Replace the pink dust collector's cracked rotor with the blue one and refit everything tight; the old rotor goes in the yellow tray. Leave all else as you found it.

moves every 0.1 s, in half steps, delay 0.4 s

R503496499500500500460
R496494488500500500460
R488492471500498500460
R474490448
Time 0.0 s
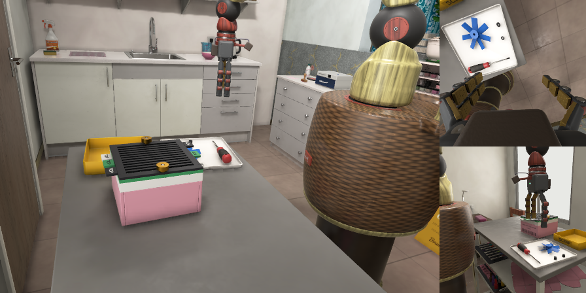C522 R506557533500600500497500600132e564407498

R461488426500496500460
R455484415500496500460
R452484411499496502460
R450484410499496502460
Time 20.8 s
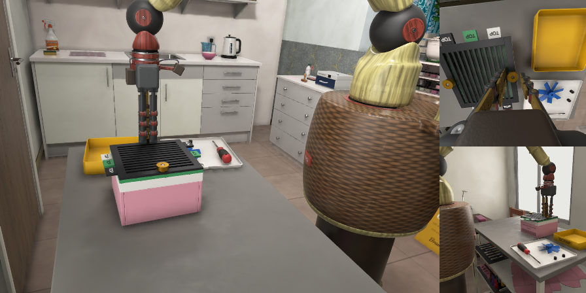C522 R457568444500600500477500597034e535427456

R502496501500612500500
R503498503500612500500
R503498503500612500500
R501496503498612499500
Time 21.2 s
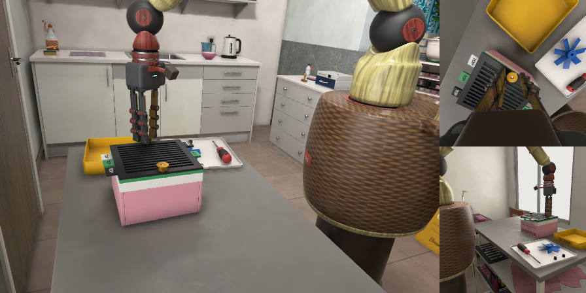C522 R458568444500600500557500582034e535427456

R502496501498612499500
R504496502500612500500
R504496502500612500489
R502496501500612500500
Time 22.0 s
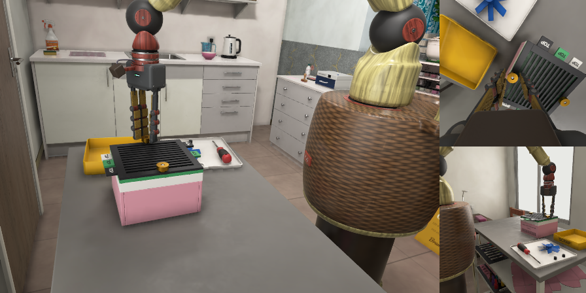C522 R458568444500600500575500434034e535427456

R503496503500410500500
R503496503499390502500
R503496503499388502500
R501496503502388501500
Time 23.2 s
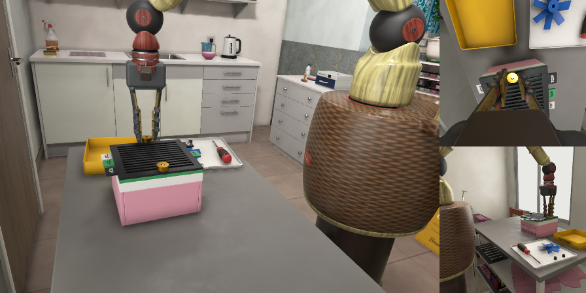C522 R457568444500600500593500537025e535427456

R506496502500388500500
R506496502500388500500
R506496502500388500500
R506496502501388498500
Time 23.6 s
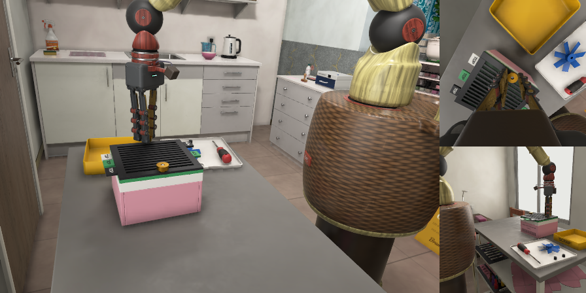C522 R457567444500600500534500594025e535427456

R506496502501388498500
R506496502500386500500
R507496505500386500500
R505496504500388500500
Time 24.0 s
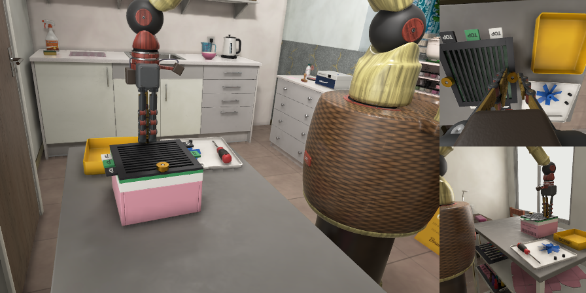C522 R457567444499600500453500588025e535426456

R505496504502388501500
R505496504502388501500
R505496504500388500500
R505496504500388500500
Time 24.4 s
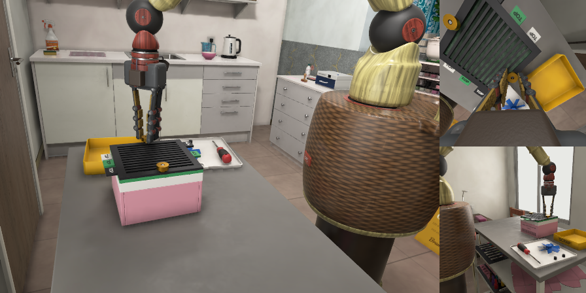C522 R457567444500600499403500523025e535427456

R505496504502388501509
R505496504502388501500
R504496506500394500500
R502496505500434500500
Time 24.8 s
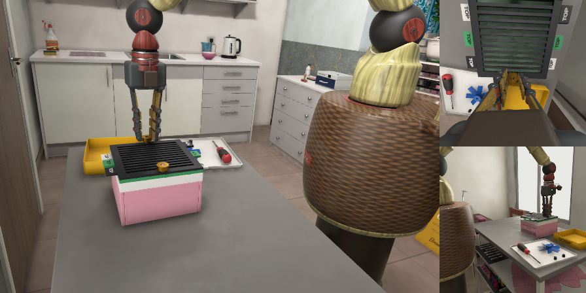C522 R457567444500600499418500443025e535427456

R501496503500476500500
hold
hold
hold
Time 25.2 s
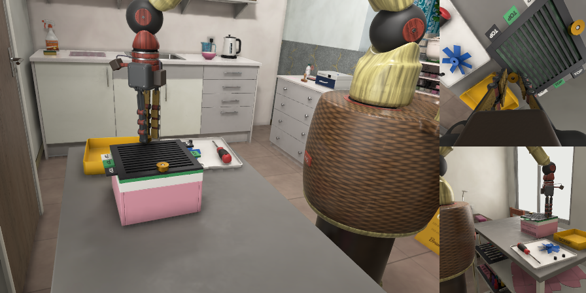C522 R458567444500600500487500401030e535427456

hold
R502496501500548500500
R502496501500594500500
R501496503500610500500
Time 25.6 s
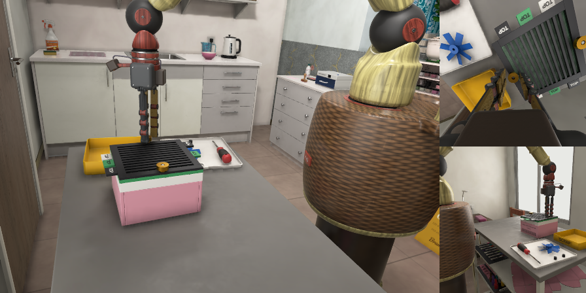C522 R458567444501600500497500400034e535427456

R503496503500612500500
R503496503500614500500
R504498502500612500500
R502498501500612500500
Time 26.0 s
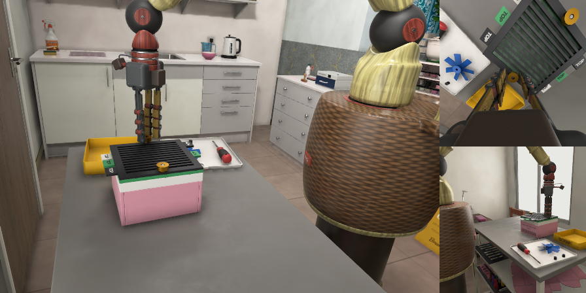C522 R457567444500600500454500411034e535427456

R502496501500612500500
R501496503500612500500
R503496503500612500500
R503496503500612500500
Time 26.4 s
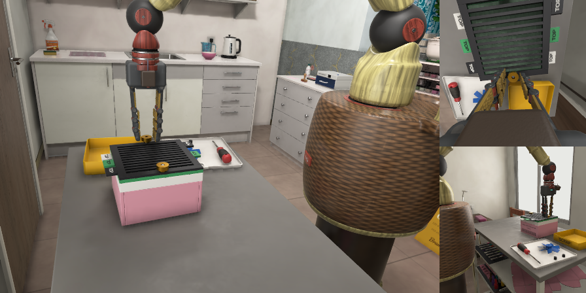C522 R458567444500600500403500475034e535427456

R504496502500612500500
R502496501498612499500
R502496501498612499500
R501496503500612500500
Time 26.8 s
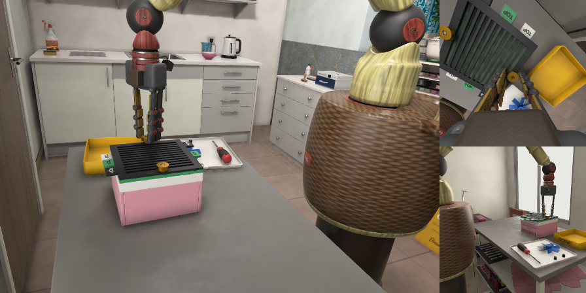C522 R457567444500600500417500556034e535427456

R503498503500612500500
R504498502500612500500
R504496502500612500500
R501496503498612499500
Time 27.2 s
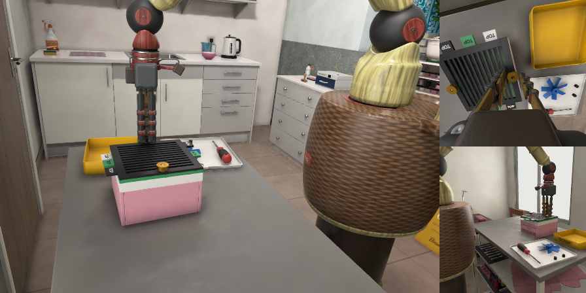C522 R457567444500600500487500599034e535427456

R501496503498612499500
R503496503500612500500
R504496502500612500500
R504496502500612500500
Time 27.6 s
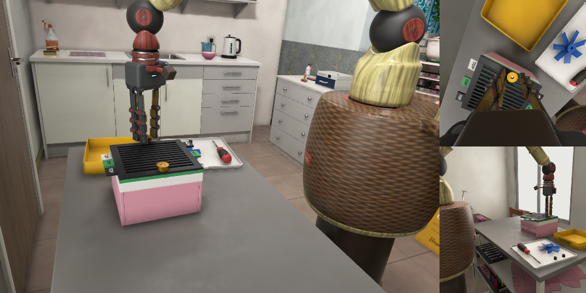C522 R458567444500600501565500576034e535427456

R502496501500612500500
R502496501500612500500
R502496501500612500489
R503496503500612500500
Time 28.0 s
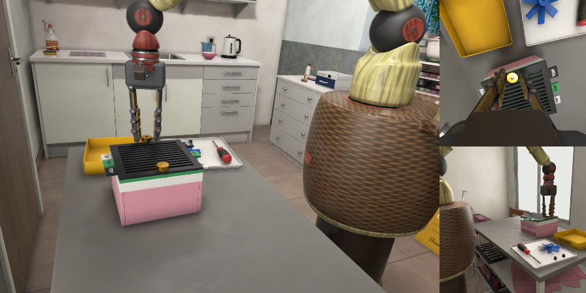C522 R458567444500600500600500501034e535427456

R503498503500606500500
R503498503500566500500
R502496501500516500500
R501496503499456502500
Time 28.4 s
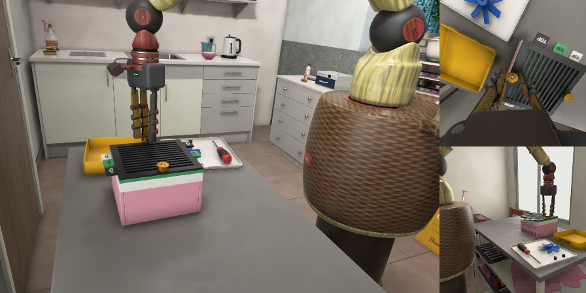C522 R457567444500600500567500426034e535427456

R501496503499410502500
R503496503500390500500
R501496503500388500500
R503496503500388500500
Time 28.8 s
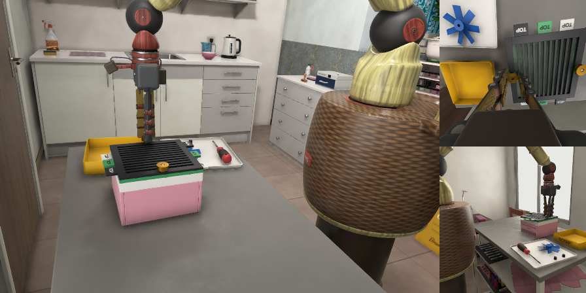C522 R458567444500600500539500408025e535427456

R503496503499388502500
R504496502499388502500
R504496502500388500500
R504496502500386500500
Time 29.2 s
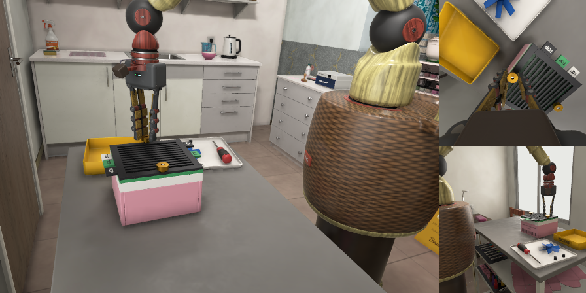C522 R457567444500600500593500464025e535427456

R504496502500386500500
R504496502500388500500
R504496502500388500500
R506496502500388500500
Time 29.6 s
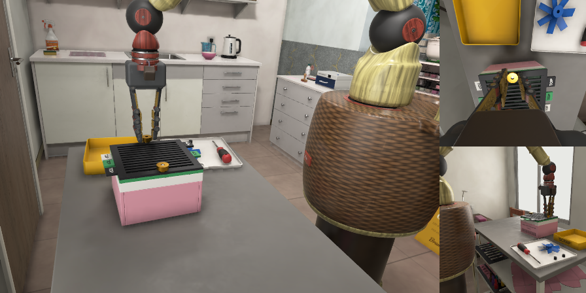C522 R457567444500600500589500546025e535427456

R506496502500388500500
R506496502500388500500
R506496502500388500500
R506496502500388500500
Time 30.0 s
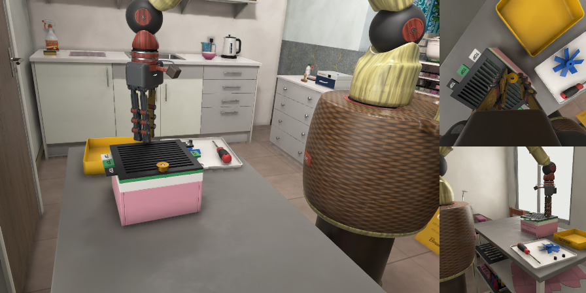C522 R457567444500600500524500597025e535427456

R506496502500388500500
R506496502501386498500
R505496504503386499500
R505496504502388501500
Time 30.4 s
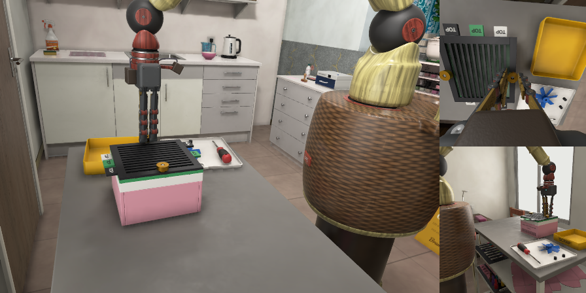C522 R457567444499600500444500583025e536427456

R505494504500388500500
R505496504500388500500
R505494504500388500500
R505494504500388500500
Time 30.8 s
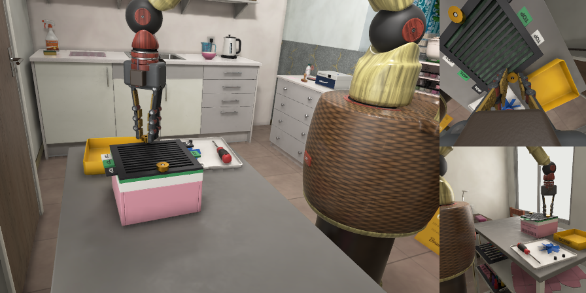C522 R457567444500600500401500512025e535427456

R503494503502388501500
R503494503502388501500
R503494503500394500500
R503496503500434500500
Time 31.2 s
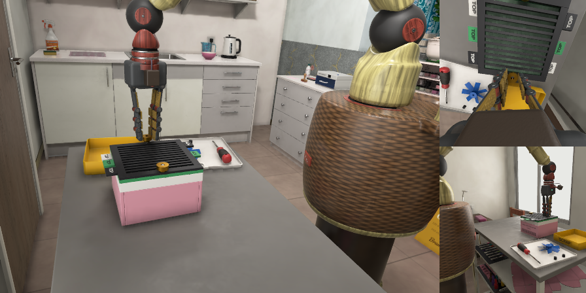C522 R457567444500600499425500434025e536427456

hold
R503496503500496500500
hold
hold
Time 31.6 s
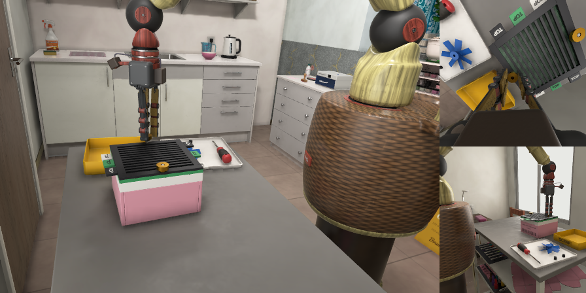C522 R458566444500600500493500400025e536427456

hold
R503492503
R503486503
R503484503
R503484503
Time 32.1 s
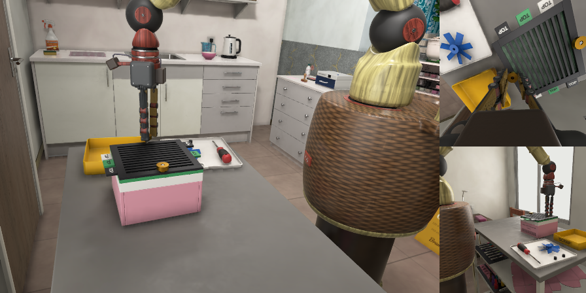C522 R458566444500600500498500400025e536427456

hold
hold
hold
hold
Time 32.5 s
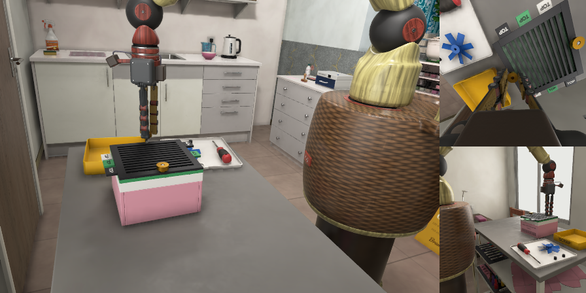C522 R458565444500600500498500400025e536426456

R506482502500516500500
R512470503500532500500
R527472507499542502500
R550484510500552500500
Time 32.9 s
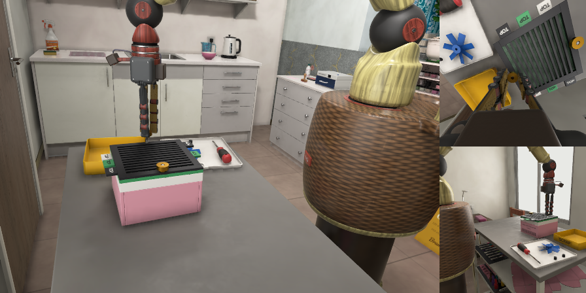C522 R458564444500600500497500400025e537425456

R576492516500568500500
R594496519500582500500
R606498520501590498500
R606498520499594497500
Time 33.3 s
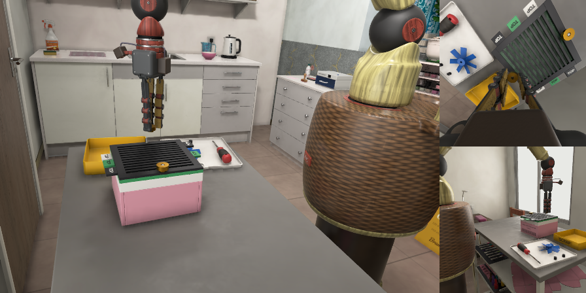C522 R462560445500600500473500404025e540422457

R595504517498592499500
R580516516501588498500
R559534514501586498500
R539554510501586498500
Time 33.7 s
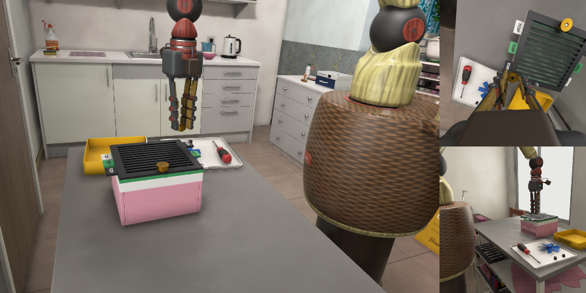C522 R482560449500600500422500438025e551413459

R524576505501588498500
R509592504501592498500
R506598502500592500500
R503594503500588500500
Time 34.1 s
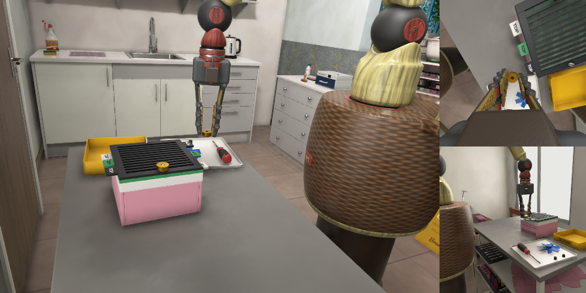C522 R497565452499600500400499500025e558410460

R504574502499572502500
R504554502499552502500
R501532503499528502500
R503520503499510502509
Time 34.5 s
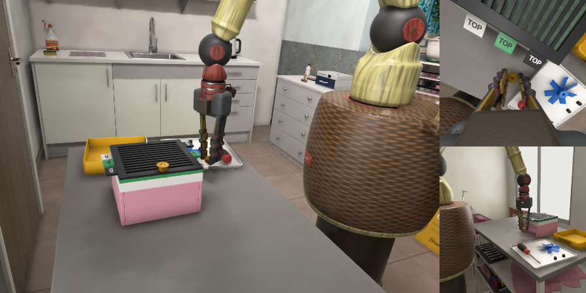C522 R499586452501600501422500563025e547421459

R502508501
hold
hold
R501496503
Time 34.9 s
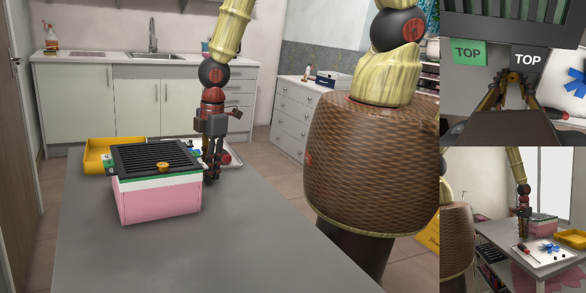C522 R499598452501600500447500585025e540431458

hold
hold
hold
R502478501500502500500
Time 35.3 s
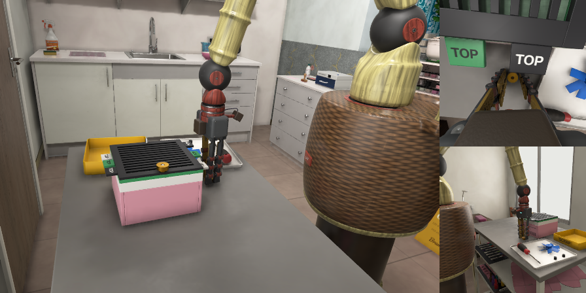C522 R499599452500600500447500585034e539432458

R502458501500512500500
R501432503500542500500
R504414502500572500500
R502400501500590500500
R502400501499596497500
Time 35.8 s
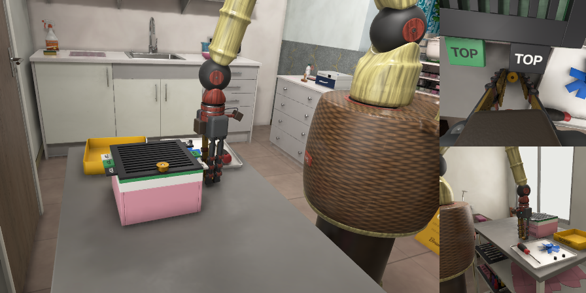C522 R499597452500600500447500585034e540431458

R496408494499596497500
R490420483499596497500
R482438469501596498500
R473454454500594500500
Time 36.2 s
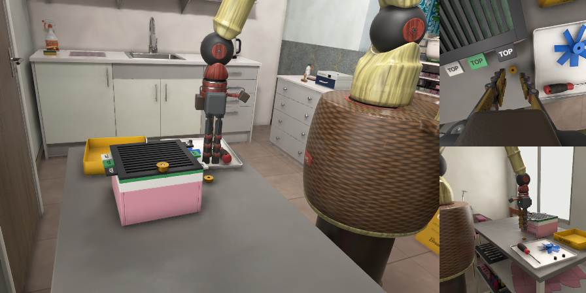C522 R499580452499600500491500600034e550419459

R466472436500596500500
R460486423498598499500
R454492416498598499500
R454496416498598499500
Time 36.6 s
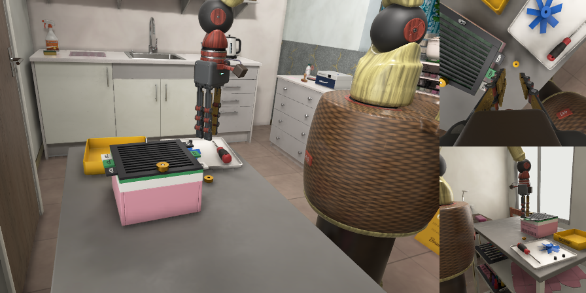C522 R497563448500600500560500580034e559410458

R453496414499598502500
R455496415499596502500
R460496423497586501500
R466500436497574501500
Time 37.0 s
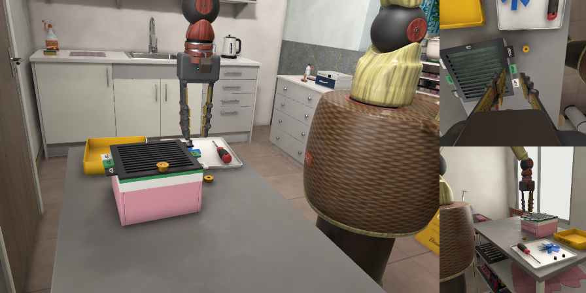C522 R488559432501600501598499520034e555412451

R476508458497562501500
R488512476499550502500
R497508492499528502500
hold
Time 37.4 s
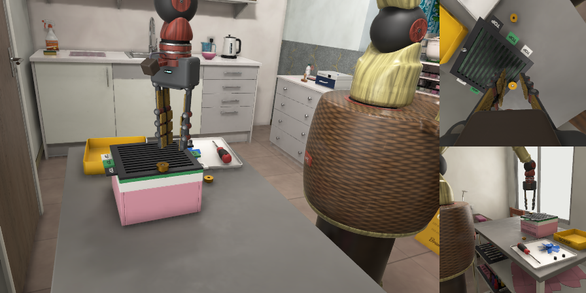C522 R478559413500600501588500452034e550417441

R503496503
hold
R502498501500502500500
R502510501500512500500
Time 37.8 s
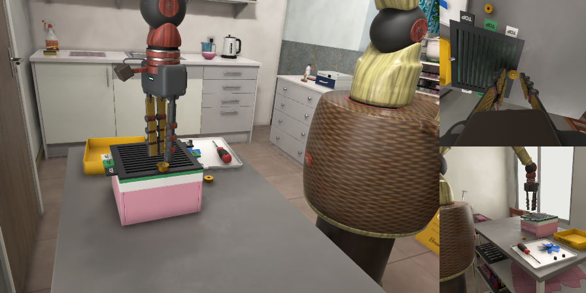C522 R475562406500600501565500424034e546421437

R502522501498522499500
R502526501498516499500
R501522503
R503512503
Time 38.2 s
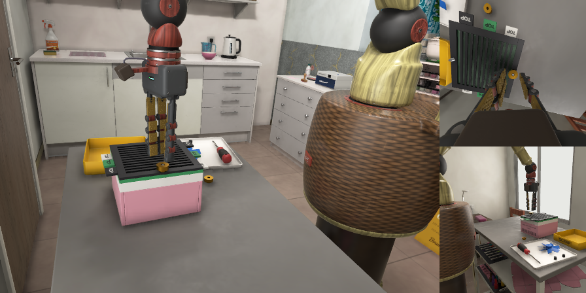C522 R475562406500600500565500424034e546421437

hold
hold
R504496502500500500484
hold
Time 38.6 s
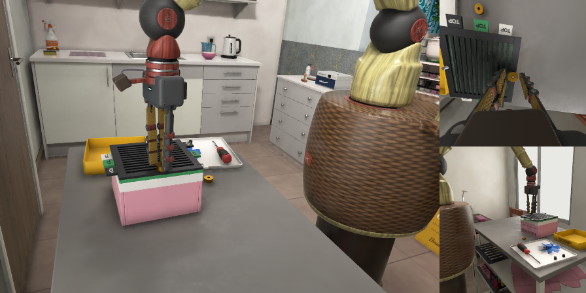C522 R475568406500600500556499417034e544425436

hold
hold
hold
hold
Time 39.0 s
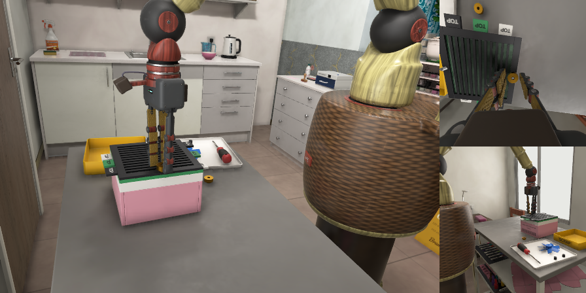C522 R475568406500600500557499418034e544425436

hold
hold
hold
R501496503500500500490
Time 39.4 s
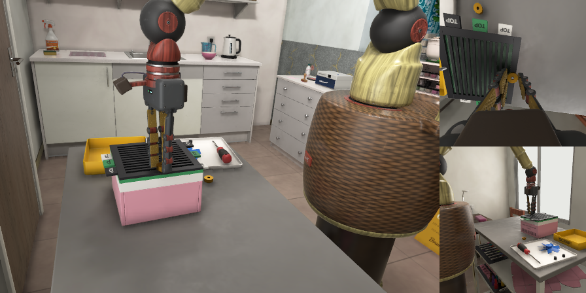C522 R475569405500600500557499418025e544425436

Re486498492
hold
hold
hold
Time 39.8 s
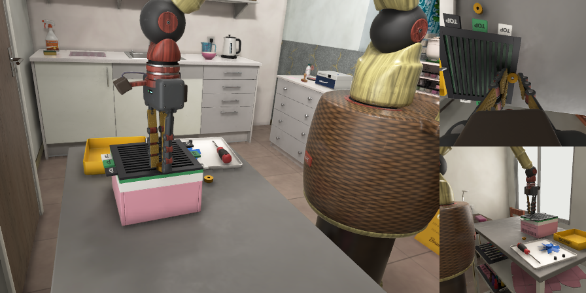C522 R475569405501600500556499417024e544425436

hold
hold
R501498503499488502500
R501500503499470502500
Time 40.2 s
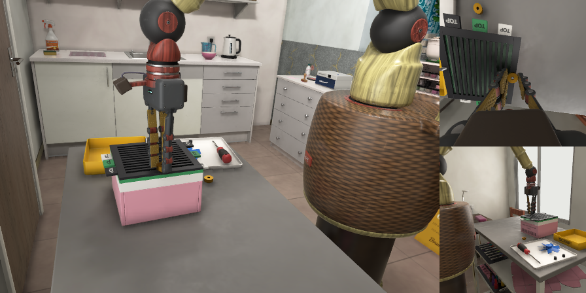C522 R475569405501600500556499417024e543424436

R501500503499434502500
R501500503502410501500
R501500503502436501500
R501500503499474502500
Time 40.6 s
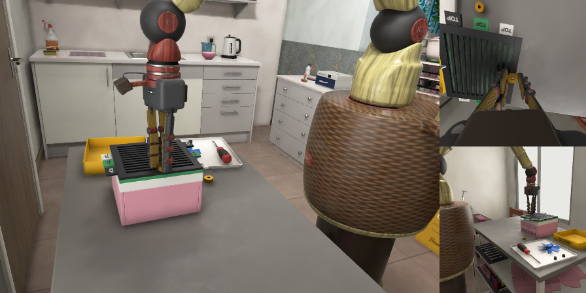C522 R475569405500600499561499421024e543424436

R501500503499494502500
hold
R501496503500500500500
hold
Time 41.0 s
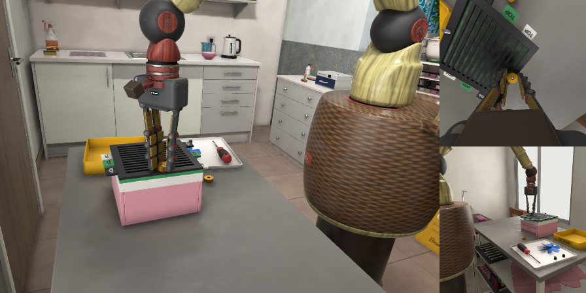C522 R475569406501600500590499457024e543425436

hold
hold
R503496503
hold
hold
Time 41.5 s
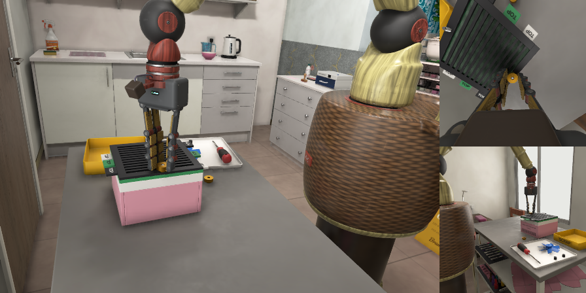C522 R475569406501600500591499458024e543425436

hold
R503496503500492500509
R501496503499452502500
R501498503499408502500
R501496503499388502500
R502496501502386501500
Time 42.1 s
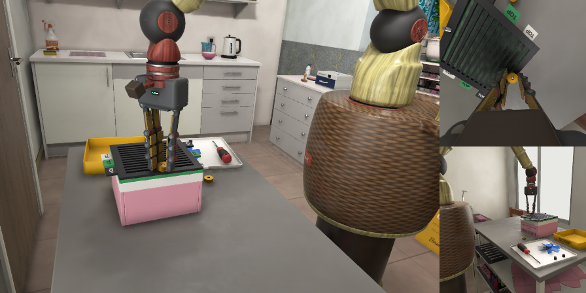C522 R475569406501600500591499458024e543424436

R502496501502388501500
R504496502500390500500
R504496502498392499500
R504496502498392499500
